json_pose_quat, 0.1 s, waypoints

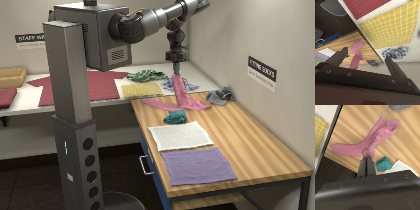R 498 -127 1008, 0 0 -100, 26 -97 0, 3. L 441 298 1005, 16 -55 -82, 96 27 0, 109. Base. Camera -990 -1459 1608, 66 66 -37, 70 -72 -3
{"right": {"position": [0.498, -0.127, 1.008], "rotation": [0.001, 0.991, 0.132, -0.001], "gripper": 0.003}, "left": {"position": [0.441, 0.298, 1.005], "rotation": [0.240, 0.575, 0.762, -0.180], "gripper": 0.109}, "base": [0.000, 0.000, 0.000]}

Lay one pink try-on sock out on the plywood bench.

{"right": {"position": [0.487, -0.107, 0.988], "rotation": [0.001, 0.975, 0.223, -0.001], "gripper": 0.000}}
